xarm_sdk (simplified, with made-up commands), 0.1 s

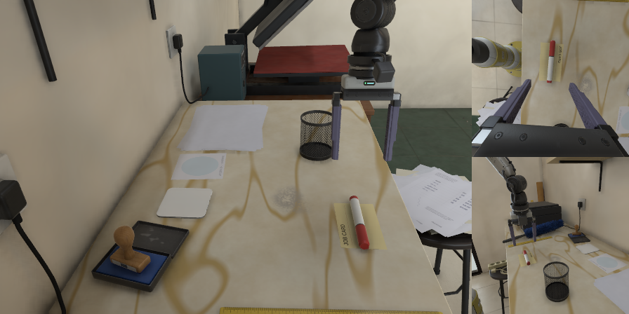R 359 -82 123, 1 20 -98, 100 -2 0, 80. Camera 493 534 467, 13 -86 -50, -99 -12 -6
arm.set_servo_cartesian([359.3, -81.6, 123.0, 179.8, -11.5, 89.2])
arm.set_gripper_position(846)

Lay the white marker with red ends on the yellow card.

arm.set_servo_cartesian([359.3, -81.6, 125.0, 179.9, -11.5, 89.2])
